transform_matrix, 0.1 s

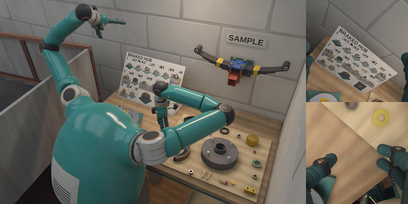R 319 -54 117, 1 0 -100, -56 -83 0, 58, tips 0 -38 146, 12 37 147, -12 37 147. L 410 352 508, 76 21 -61, 54 -72 43, 126, tips 0 75 145, 12 -74 147, -12 -74 147. Base. Camera -410 -679 1010, 58 54 -61, 66 -75 -4
right matrix: 0.830 -0.558 0.006 0.319 -0.558 -0.830 -0.004 -0.054 0.008 0.000 -1.000 0.117; gripper: 0.058; thumb: 0.000 -0.038 0.146; index: 0.012 0.037 0.147; middle: -0.012 0.037 0.147
left matrix: 0.350 0.542 0.764 0.410 0.659 -0.722 0.210 0.352 0.665 0.430 -0.610 0.508; gripper: 0.126; thumb: 0.000 0.075 0.145; index: 0.012 -0.074 0.147; middle: -0.012 -0.074 0.147
base: 0.000 0.000 0.000

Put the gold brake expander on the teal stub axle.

right matrix: 0.664 -0.748 0.005 0.335 -0.748 -0.664 -0.006 -0.106 0.008 0.000 -1.000 0.115
left matrix: 0.350 0.543 0.764 0.410 0.659 -0.722 0.211 0.352 0.665 0.430 -0.610 0.508
